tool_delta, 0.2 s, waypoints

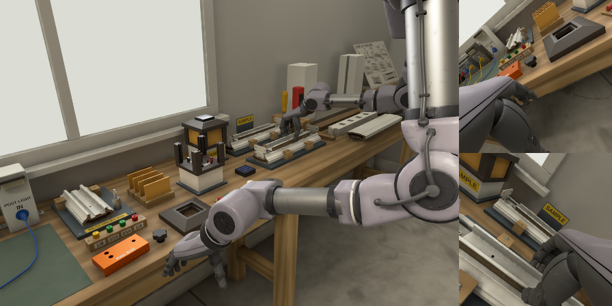R 234 453 1283, -5 100 4, -70 -6 71, 31, tips 15 21 125, 22 68 125, 5 68 126, -13 67 122, -32 63 109. L -84 519 573, 0 100 0, 85 0 -53, 96, tips 15 12 123, 26 -105 124, 5 -106 125, -16 -106 122, -40 -102 103. Base. Camera 1264, -1 37 93, 100 4 0

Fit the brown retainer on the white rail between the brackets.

R499502504507500500485t503532489i499485496m500489497r500495498l500501500 L500500500 B500500500
